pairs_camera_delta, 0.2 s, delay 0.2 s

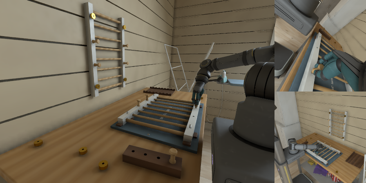R 319 60 721, -2 97 25, -74 15 -65, 5, tips 12 28 104, 20 44 105, 5 46 105. Base. Camera 309, 0 -97 -24

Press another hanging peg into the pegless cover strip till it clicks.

position x=+0 y=+4 z=+1 grip=-5 thumb thumb_x=+1 thumb_y=+7 thumb_z=-2 index index_x=+0 index_y=-2 index_z=-1 middle middle_x=+0 middle_y=-4 middle_z=-2
